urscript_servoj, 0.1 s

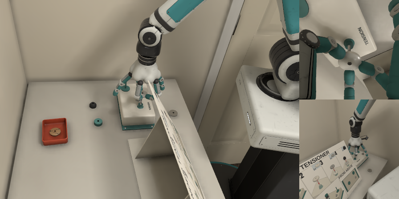R joints 1 21 122 0 37 -114, 500 -3 891, 0 0 -100, -40 92 0, 29, tips 0 -23 131, 89 -29 145, 14 19 131, -13 18 131, -89 -29 145. Torso joints 660. Base. Camera 485 765 1550, -1 -75 -66, -99 -9 12
servoj([0.0095, 0.3710, 2.1223, 0.0051, 0.6482, -1.9973])
rq_move(208)
set_thumb([0.000, -0.023, 0.131])
set_index([0.089, -0.029, 0.145])
set_middle([0.014, 0.019, 0.131])
set_ring([-0.013, 0.018, 0.131])
set_little([-0.089, -0.029, 0.145])
set_torso([0.660])
set_base([0.000, 0.000, 0.0000])

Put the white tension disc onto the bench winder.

servoj([0.0095, 0.3727, 2.1224, 0.0038, 0.6473, -1.9876])
rq_move(232)
set_thumb([0.000, -0.010, 0.122])
set_middle([0.006, 0.008, 0.124])
set_ring([-0.005, 0.008, 0.124])
set_little([-0.090, -0.029, 0.145])
